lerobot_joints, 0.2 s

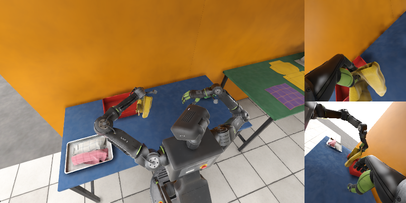R joints 48 65 -15 125 117 -68 -17, 359 -169 1085, 14 41 -90, 29 85 44, 52, tips 15 13 125, 21 81 125, 4 80 125, -13 81 122, -27 83 109. L joints 130 43 -111 107 83 -61 57, 526 139 1086, 13 -2 -99, -97 20 -14, 0, tips 16 -36 124, 22 -49 125, 6 -47 126, -12 -47 122, -28 -49 109. Torso joints 349. Base. Camera -243 296 1909, 64 -20 -74, -31 -95 -2
{"right_j1.pos": 48.4, "right_j2.pos": 65.4, "right_j3.pos": -14.8, "right_j4.pos": 124.6, "right_j5.pos": 116.5, "right_j6.pos": -68.5, "right_j7.pos": -16.9, "right_grip.pos": 54, "right_thumb_x.pos": 14.8, "right_thumb_y.pos": 13.3, "right_thumb_z.pos": 124.5, "right_index_x.pos": 21.1, "right_index_y.pos": 80.6, "right_index_z.pos": 125.4, "right_middle_x.pos": 4.1, "right_middle_y.pos": 80.4, "right_middle_z.pos": 125.0, "right_ring_x.pos": -13.0, "right_ring_y.pos": 81.0, "right_ring_z.pos": 121.7, "right_little_x.pos": -27.1, "right_little_y.pos": 83.0, "right_little_z.pos": 108.7, "left_j1.pos": 129.9, "left_j2.pos": 42.8, "left_j3.pos": -111.0, "left_j4.pos": 107.0, "left_j5.pos": 83.0, "left_j6.pos": -60.7, "left_j7.pos": 56.7, "left_grip.pos": 0, "left_thumb_x.pos": 16.1, "left_thumb_y.pos": -35.6, "left_thumb_z.pos": 124.5, "left_index_x.pos": 22.1, "left_index_y.pos": -49.3, "left_index_z.pos": 125.3, "left_middle_x.pos": 5.7, "left_middle_y.pos": -47.3, "left_middle_z.pos": 125.9, "left_ring_x.pos": -12.2, "left_ring_y.pos": -46.9, "left_ring_z.pos": 121.8, "left_little_x.pos": -27.8, "left_little_y.pos": -48.7, "left_little_z.pos": 109.1, "t1.pos": 349.1, "forward.pos": 0.0, "left.pos": 0.0, "turn_left.pos": 0.0}

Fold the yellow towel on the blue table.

{"right_j1.pos": 48.4, "right_j2.pos": 65.4, "right_j3.pos": -14.8, "right_j4.pos": 124.6, "right_j5.pos": 116.5, "right_j6.pos": -68.5, "right_j7.pos": -16.9, "right_grip.pos": 54, "right_thumb_x.pos": 14.6, "right_thumb_y.pos": 12.8, "right_thumb_z.pos": 124.6, "right_index_x.pos": 20.7, "right_index_y.pos": 81.2, "right_index_z.pos": 125.0, "right_middle_x.pos": 4.0, "right_middle_y.pos": 80.3, "right_middle_z.pos": 125.1, "right_ring_x.pos": -13.0, "right_ring_y.pos": 81.1, "right_ring_z.pos": 121.6, "right_little_x.pos": -27.0, "right_little_y.pos": 83.1, "right_little_z.pos": 108.7, "left_j1.pos": 129.5, "left_j2.pos": 43.2, "left_j3.pos": -111.0, "left_j4.pos": 103.4, "left_j5.pos": 83.7, "left_j6.pos": -61.4, "left_j7.pos": 54.2, "left_grip.pos": 0, "left_thumb_x.pos": 19.4, "left_thumb_y.pos": -70.8, "left_thumb_z.pos": 106.8, "left_index_x.pos": 18.1, "left_index_y.pos": -28.3, "left_index_z.pos": 114.3, "left_middle_x.pos": 5.1, "left_middle_y.pos": -37.0, "left_middle_z.pos": 120.1, "left_ring_x.pos": -12.1, "left_ring_y.pos": -46.8, "left_ring_z.pos": 121.7, "left_little_x.pos": -27.7, "left_little_y.pos": -48.7, "left_little_z.pos": 109.1, "t1.pos": 349.1, "forward.pos": 0.1, "left.pos": -0.2, "turn_left.pos": 0.0}
